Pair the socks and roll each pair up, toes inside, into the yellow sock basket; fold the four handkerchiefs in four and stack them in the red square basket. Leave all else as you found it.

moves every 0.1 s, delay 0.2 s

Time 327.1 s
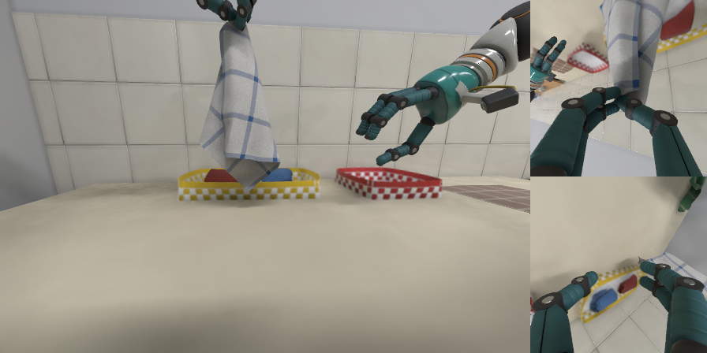C512 R548497330425566510437434460057t500463645i512537647m488537647e629443262 L489450332546562564419500558000t500505643i512494645m488495645e392438286 E497512

R494500505508494502500
R494501505509494502500t500501500
R493501504509494502500t500501500
R493501504509494503500
R494501505509494503500
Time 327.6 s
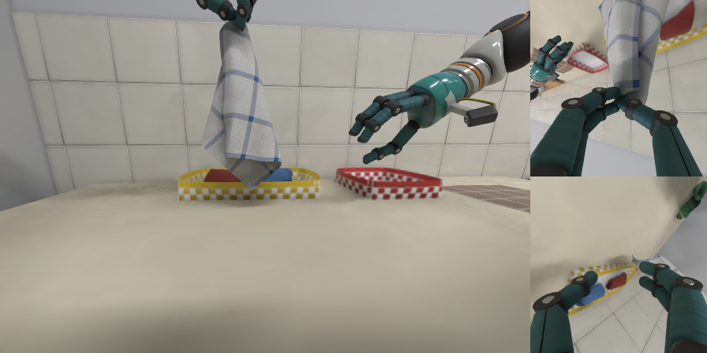C512 R545498332422561511445439443057t500462645i512536647m488536647e629444264 L489450332546562564419500558000t500505643i512494645m488495645e392438286 E497512

R494501505509493502500m500499500
R493500505509493502500
R493501505509493503500
R493501505509494503500
R494501505509494502500t500501500i500499500m500499500
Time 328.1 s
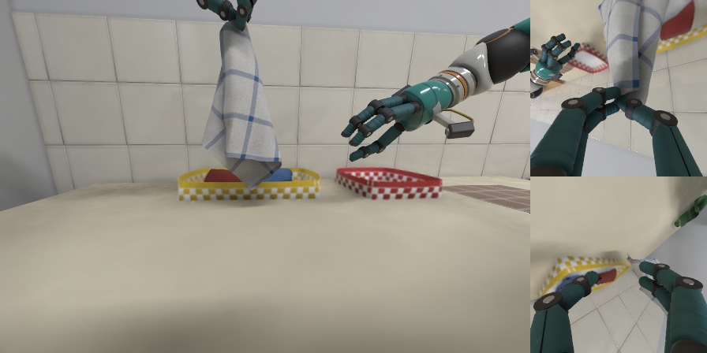C512 R541498335418556511455448427056t500463646i512536647m488536647e628446267 L489450332546562564419500558000t500505643i512494645m488495645e392438286 E497512

R494500505509493502500e499510506
R493501505509493503500e499513507
R493502505509494503500e500513505
R494500505509494503500t500501500i500499500m500499500e499513506
R494501505509494502500e499514506
